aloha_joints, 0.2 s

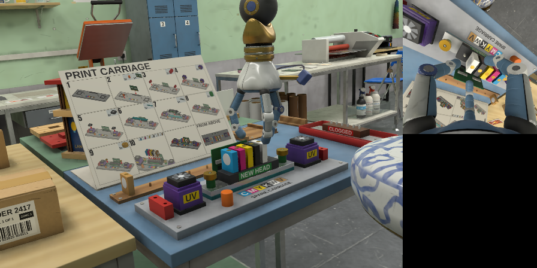R joints -14 17 10 124 -1 39 -67, 398 152 98, 0 4 -100, -2 100 4, 55, tips 0 -28 146, 34 19 146, -34 18 146. Torso joints 519. Base. Camera -181 703 304, 80 -55 -24, -59 -81 -8
[-0.246, 0.297, 0.169, 2.157, -0.012, 0.675, -1.170, 0.38, 0.000, -0.028, 0.146, 0.034, 0.019, 0.146, -0.034, 0.018, 0.146, 0.519, 0.000, 0.000, 0.000]

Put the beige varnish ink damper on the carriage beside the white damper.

[-0.275, 0.303, 0.180, 2.054, -0.017, 0.774, -1.128, 0.42, 0.000, -0.033, 0.146, 0.034, 0.020, 0.146, -0.034, 0.019, 0.146, 0.519, 0.000, 0.000, 0.000]
